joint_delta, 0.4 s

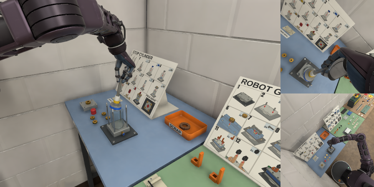R joints 114 38 -114 96 93 -69 55, 526 -128 1093, -32 -1 -95, 95 4 -32, 3, tips 12 28 104, 21 42 105, 4 45 105, -9 36 47, -18 35 43. Torso joints 723. Base. Camera 275 -691 1328, 46 77 -44, 86 -52 -1

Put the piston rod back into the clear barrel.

R487494498491492509500497t502512496i498493497m500495497r500500500l500500500 B500500500
